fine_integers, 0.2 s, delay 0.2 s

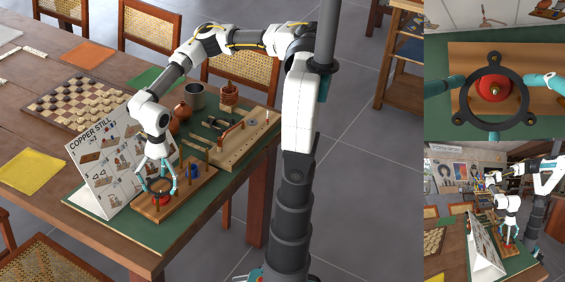R 462 11 103, 0 0 -100, -78 -62 0, 87, tips 0 -49 199, 42 24 200, -46 27 200. Base. Camera -121 1396 1496, 22 -75 -63, -96 -28 0
46233,1066,10300,28286,-13649,14,8713,0,-4865,19920,4215,2399,19976,-4557,2655,19981,0,0,0

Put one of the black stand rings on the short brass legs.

46218,1073,10306,28288,-13648,12,10071,0,-5745,19919,4970,2871,19901,-5218,2987,19906,0,4,-1
